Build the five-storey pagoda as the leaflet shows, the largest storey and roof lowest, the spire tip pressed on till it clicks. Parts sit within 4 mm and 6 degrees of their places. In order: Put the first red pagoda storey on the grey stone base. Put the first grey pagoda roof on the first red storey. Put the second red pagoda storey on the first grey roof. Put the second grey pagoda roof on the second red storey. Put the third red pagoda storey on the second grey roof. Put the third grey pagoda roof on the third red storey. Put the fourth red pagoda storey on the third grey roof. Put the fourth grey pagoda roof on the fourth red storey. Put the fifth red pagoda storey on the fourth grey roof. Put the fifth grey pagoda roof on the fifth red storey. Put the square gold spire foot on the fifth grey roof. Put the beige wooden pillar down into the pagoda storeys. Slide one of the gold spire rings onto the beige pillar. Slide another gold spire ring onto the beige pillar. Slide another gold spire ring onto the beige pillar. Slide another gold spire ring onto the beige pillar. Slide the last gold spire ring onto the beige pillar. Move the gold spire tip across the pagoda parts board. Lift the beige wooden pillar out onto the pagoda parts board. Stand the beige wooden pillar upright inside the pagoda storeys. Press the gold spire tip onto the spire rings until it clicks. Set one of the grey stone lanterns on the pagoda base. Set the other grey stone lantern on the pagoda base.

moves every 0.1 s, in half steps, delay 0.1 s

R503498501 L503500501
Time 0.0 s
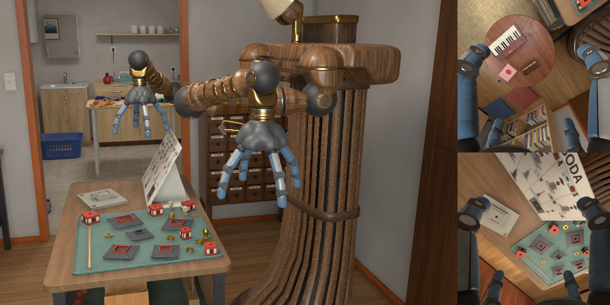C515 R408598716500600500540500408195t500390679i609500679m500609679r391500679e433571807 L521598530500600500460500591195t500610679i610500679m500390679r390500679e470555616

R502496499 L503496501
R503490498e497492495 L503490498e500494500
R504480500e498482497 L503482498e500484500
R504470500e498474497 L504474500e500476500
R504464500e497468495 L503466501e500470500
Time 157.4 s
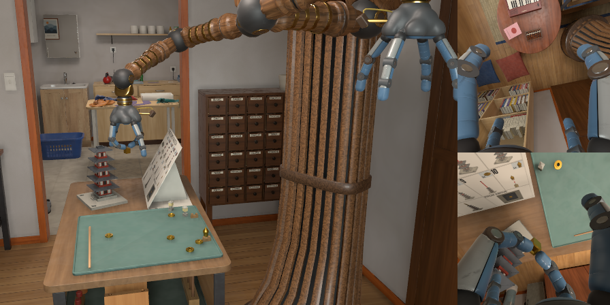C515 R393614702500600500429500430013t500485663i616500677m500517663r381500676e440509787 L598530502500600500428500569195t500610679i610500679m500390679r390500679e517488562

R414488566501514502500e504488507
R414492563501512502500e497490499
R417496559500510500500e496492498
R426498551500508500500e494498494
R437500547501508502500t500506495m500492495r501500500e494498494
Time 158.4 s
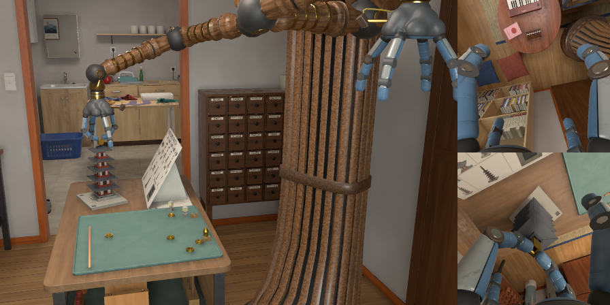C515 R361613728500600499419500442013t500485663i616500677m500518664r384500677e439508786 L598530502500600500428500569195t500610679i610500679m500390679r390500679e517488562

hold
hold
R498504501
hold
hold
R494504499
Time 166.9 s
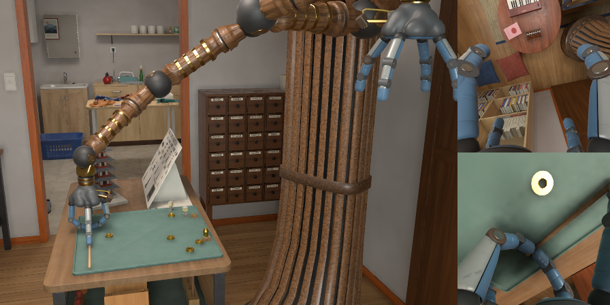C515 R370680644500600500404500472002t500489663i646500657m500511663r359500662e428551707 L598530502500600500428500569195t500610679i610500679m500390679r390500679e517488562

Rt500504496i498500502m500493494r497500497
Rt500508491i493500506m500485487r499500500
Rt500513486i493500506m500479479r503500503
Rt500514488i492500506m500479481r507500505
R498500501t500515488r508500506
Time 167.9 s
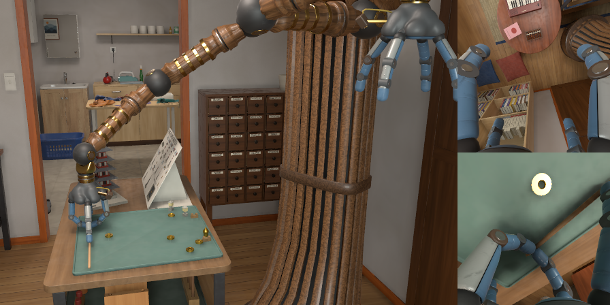C515 R370676644500600500404500472000t500490664i637500665m500510664r369500669e427550710 L598530502500600500428500569195t500610679i610500679m500390679r390500679e517488562

R503426489i492500505r508500505e474456530
R503414482i492500505r506500503e471448525
R505414478i492500505r503500501e476452518
R506424475i492500505r502500501e480460510
R507438477i491500505r503500501e483464503
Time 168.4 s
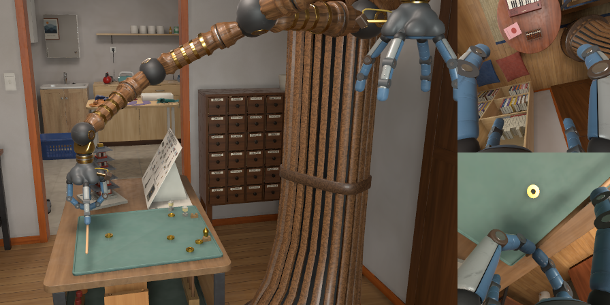C515 R371655639499600500404499472000t500490664i627500671m500510664r379500675e420538718 L598530502500600500428500569195t500610679i610500679m500390679r390500679e517488562

R504450481
R503462486
R501478490i495500502m501478480r502500501
R501488494
hold
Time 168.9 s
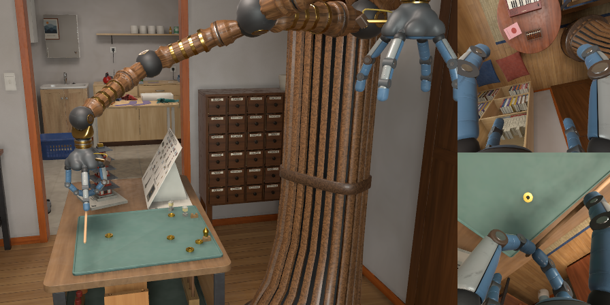C515 R373642634499600500404499472000t500491663i619500676m499510664r383500676e417532719 L598530502500600500428500569195t500610679i610500679m500390679r390500679e517488562

hold
hold
R498492508503498501500
R496478517508494502500
R494460528512488504500
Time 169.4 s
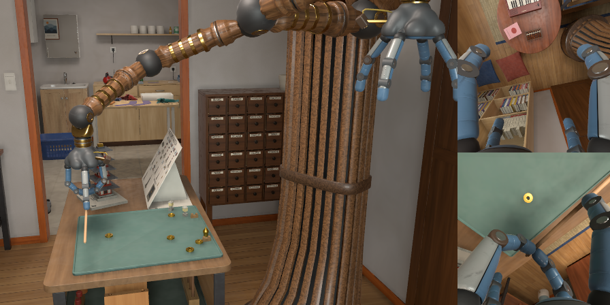C515 R373641635499600501404500472000t500491663i617500676m500510664r384500677e417531719 L598530502500600500428500569195t500610679i610500679m500390679r390500679e517488562

R496444535518484505500e483446511
R494430546522480510500e478434507
R492422552526478512500e480426510
R494418554526478512500e482426509
R494416554526476512500e485422510
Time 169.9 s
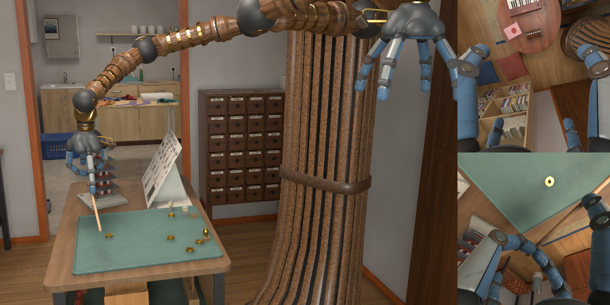C515 R371624645490598517410498456000t500491663i617500676m500510664r384500677e413516723 L598530502500600500428500569195t500610679i610500679m500390679r390500679e517488562

R492416555527476514500e489422512
R492416555527478514500e491424508
R492418555526478515500e495424510
R495418555525476517500e498420515
R495418555523476518500e502422518
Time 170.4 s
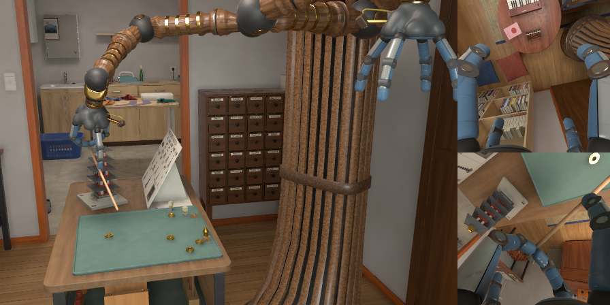C515 R369600661470589535422499437000t500491663i617500676m500510664r384500677e410495729 L598530502500600500428500569195t500610679i610500679m500390679r390500679e517488562

R495420555522478519500e506422520
R493418556520478521500e509422522
R493420556520478521500e513424525
R494420558518478522500e518422524
R493422556517478523500e523420528
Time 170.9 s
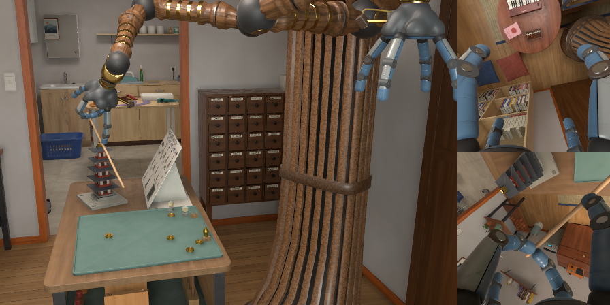C515 R367576676445573541439499421000t500491664i617500677m500510664r384500677e413474737 L598530502500600500428500569195t500610679i610500679m500390679r390500679e517488562

R493422556518478524500e525430536
R493420556516478525500e528458556
R492422559513478525500e534464566
R492426562511478526500e540476579
R491432569513478528500e546494596
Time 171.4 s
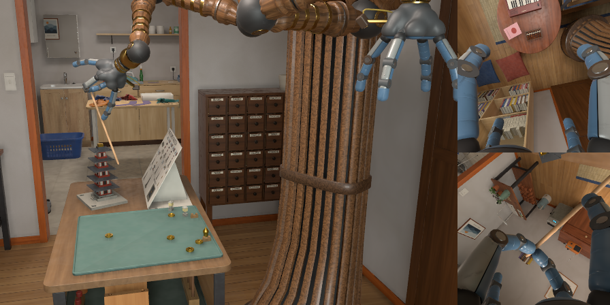C515 R365553691422552536458500409000t500491664i617500676m500510664r384500677e421457752 L598530502500600500428500569195t500610679i610500679m500390679r390500679e517488562

R490442577510478527500e559514617
R486458587507478526500e570516615
R485472592506480525500e573496594
R486484587507484522500
R487494574504486518500
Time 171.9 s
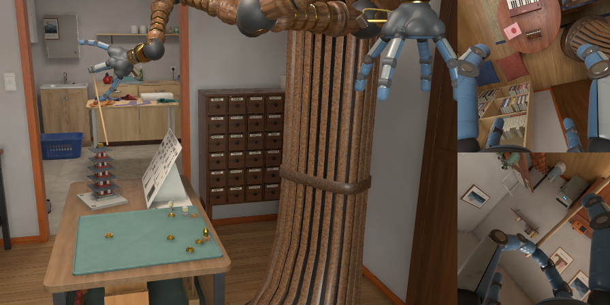C515 R362537712407528522477500403000t500491664i617500676m500510664r384500677e438456780 L598530502500600500428500569195t500610679i610500679m500390679r390500679e517488562

R488504560501488513500
R490512549502490511500
R491516531
R493518516501498502500
R494514506
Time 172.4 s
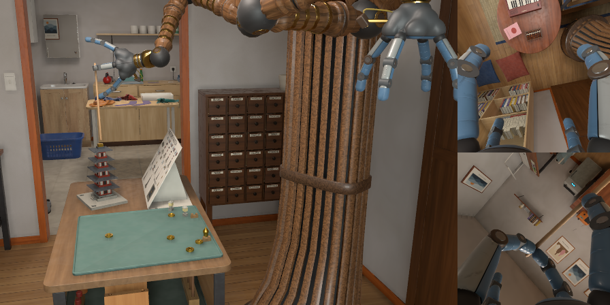C515 R360537727402516513487501401000t500490664i617500676m500510664r384500677e450456792 L598530502500600500428500569195t500610679i610500679m500390679r390500679e517488562

hold
hold
hold
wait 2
R494504499
R492504498e494498494
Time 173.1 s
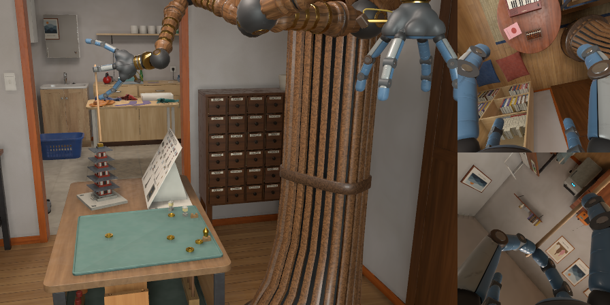C515 R360538728402516513487501401000t500490664i617500676m500510664r384500677e450457793 L598530502500600500428500569195t500610679i610500679m500390679r390500679e517488562

Re496498493
hold
hold
hold
R498512501499500503500
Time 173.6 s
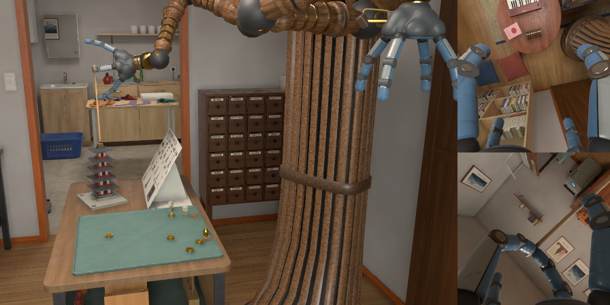C515 R360538728402516513487501401000t500490664i617500676m500510664r384500677e450457792 L598530502500600500428500569195t500610679i610500679m500390679r390500679e517488562

R498518501
R497522499
R497524499
R497526499
R496524500e487512499
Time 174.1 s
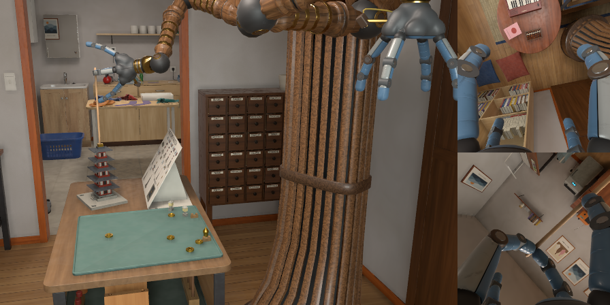C515 R360542728402515513487501401000t500490664i617500676m500510664r384500677e448462793 L598530502500600500428500569195t500610679i610500679m500390679r390500679e517488562

R496520500
R497516499500498500500
R497512499
R496504500
hold
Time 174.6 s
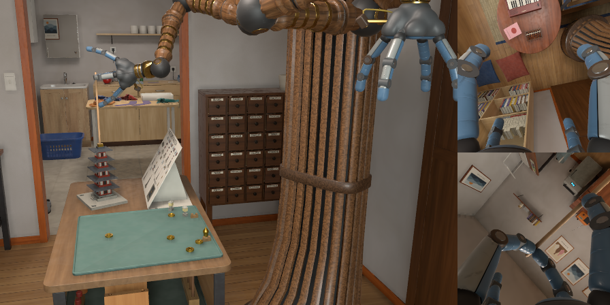C515 R360546728402515512488501401000t500490664i617500676m500510664r384500677e447465793 L598530502500600500428500569195t500610679i610500679m500390679r390500679e517488562

hold
R496516500t500513488m502480482r501500500
R496534500t500511490m502482485
R496556500t500510491m502485487
R496572500t500509492m502486489e480558491
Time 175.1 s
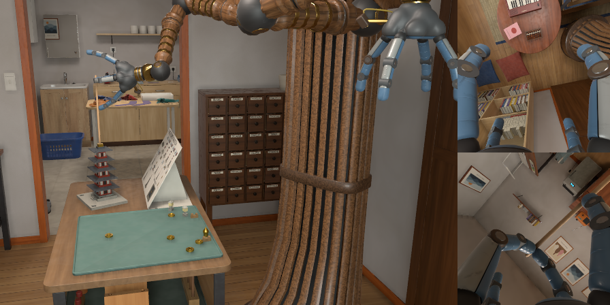C515 R360550728402515512488501401000t500490664i617500676m500510664r385500677e446468793 L598530502500600500428500569195t500610679i610500679m500390679r390500679e517488562

R497582499502502499500t500508493m502487490e476560489
R496582498t500507493m502488490e483568492
R496574498m502489491e486556492
R497562499500500496500t500507494
R497544499499500491500m502490492
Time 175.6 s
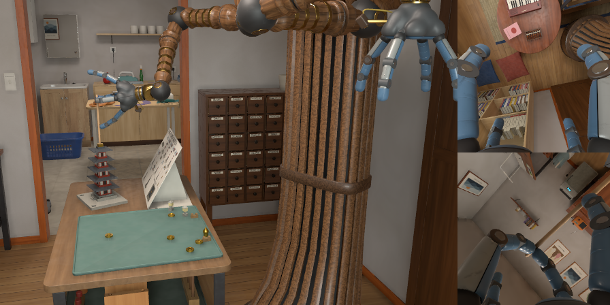C515 R360570728402515513487502401000t500490664i617500677m500510664r385500677e441485791 L598530502500600500428500569195t500610679i610500679m500390679r390500679e517488562

R498536501499500487500
R497526502498500478500
R496520500496500472500
R497518499496500467500t500506495
R497520499497500464500m501491493e497434492
